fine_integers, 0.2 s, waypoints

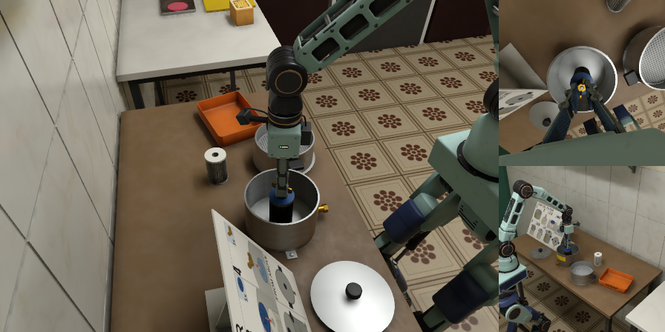R 483 -103 139, 0 0 -100, -37 -93 0, 16. Camera 701 436 761, -19 -69 -70, -96 29 -3
48266,-10256,13873,-30858,5861,-26,1609

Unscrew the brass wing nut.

48247,-10271,13897,-31369,-2007,-73,801
